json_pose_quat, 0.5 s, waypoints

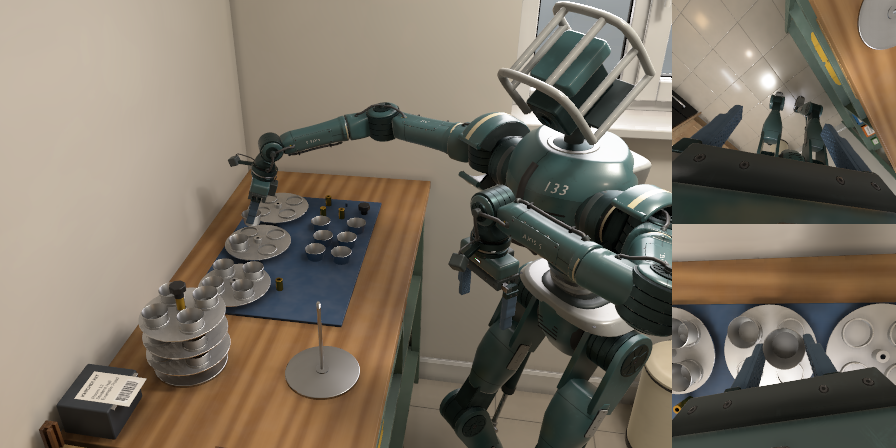R 498 -655 91, 29 -16 -94, -46 -89 1, 53. L 329 126 234, 0 0 -100, 0 -100 0, 110. Base. Camera 1015 917 1021, -38 -77 -51, -89 46 -4
{"right": {"position": [0.498, -0.655, 0.091], "rotation": [0.044, 0.959, -0.230, 0.162], "gripper": 0.053}, "left": {"position": [0.329, 0.126, 0.234], "rotation": [0.000, 1.000, 0.000, 0.000], "gripper": 0.110}, "base": [0.000, 0.000, 0.000]}

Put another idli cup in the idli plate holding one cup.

{"right": {"position": [0.505, -0.672, 0.087], "rotation": [0.049, 0.957, -0.234, 0.161], "gripper": 0.043}, "left": {"position": [0.329, 0.126, 0.235]}}
